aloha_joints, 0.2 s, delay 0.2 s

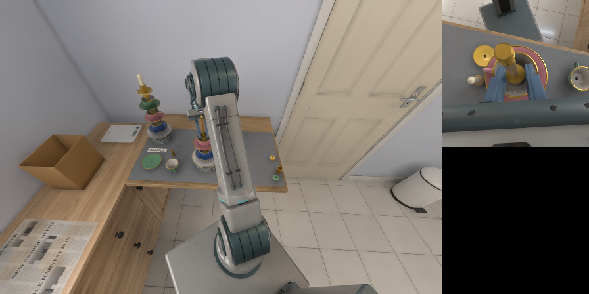R joints 14 35 0 86 2 92 1, 494 -101 1046, -53 16 -83, 28 96 1, 26. Torso joints 542. Base. Head -31 48. Camera -9 109 1553, 58 -35 -74, -52 -86 0
[0.240, 0.616, -0.004, 1.501, 0.030, 1.614, 0.025, 0.24, 0.542, 0.000, 0.000, 0.000, -0.541, 0.831]

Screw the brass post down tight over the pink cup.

[0.281, 0.601, -0.052, 1.546, 0.196, 1.569, 0.224, 0.11, 0.542, 0.000, 0.000, 0.000, -0.539, 0.831]
